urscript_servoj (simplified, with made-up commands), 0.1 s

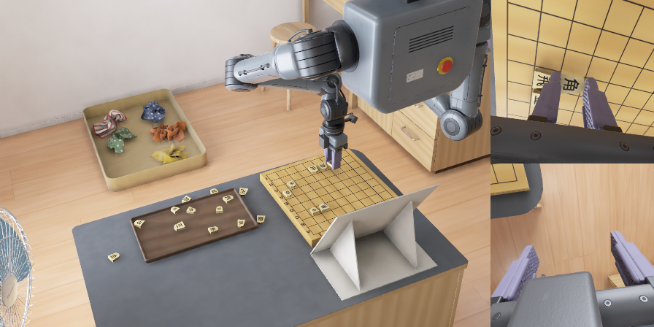R joints -13 -1 -12 130 27 -102 -104, 376 -168 193, 25 21 -95, 97 -3 25, 94. L joints 63 17 -112 112 -72 -35 -85, 238 55 70, 0 0 -100, -100 -1 0, 30. Torso joints 554. Base. Camera -1150 994 1305, 74 -33 -59, -45 -89 -7
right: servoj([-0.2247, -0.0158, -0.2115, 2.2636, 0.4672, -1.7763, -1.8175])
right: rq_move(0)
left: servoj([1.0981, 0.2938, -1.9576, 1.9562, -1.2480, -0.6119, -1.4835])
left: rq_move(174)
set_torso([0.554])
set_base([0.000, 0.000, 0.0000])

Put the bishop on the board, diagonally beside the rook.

right: servoj([-0.2250, -0.0178, -0.2104, 2.2636, 0.4676, -1.7758, -1.8198])
left: servoj([1.0868, 0.2503, -1.9629, 1.9176, -1.2439, -0.6112, -1.5357])
left: rq_move(190)
set_base([0.000, 0.000, -0.0002])
